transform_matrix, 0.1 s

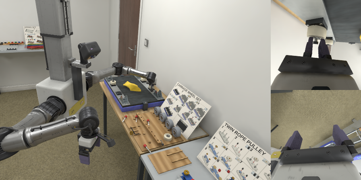R 406 -448 315, 0 0 -100, 0 -100 0, 94. L 502 706 133, -3 70 -71, -100 -4 0, 20. Base. Camera 689 -986 932, -18 87 -46, 97 23 7
right matrix: 1.000 0.001 0.000 0.406 0.001 -1.000 -0.001 -0.448 0.000 0.001 -1.000 0.315; gripper: 0.094
left matrix: 0.031 -0.999 -0.030 0.502 -0.714 -0.043 0.699 0.706 -0.699 0.000 -0.715 0.133; gripper: 0.020
base: 0.000 0.000 0.000

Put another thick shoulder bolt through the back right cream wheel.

left matrix: 0.031 -0.999 -0.031 0.502 -0.714 -0.043 0.699 0.706 -0.700 0.000 -0.714 0.133; gripper: 0.027
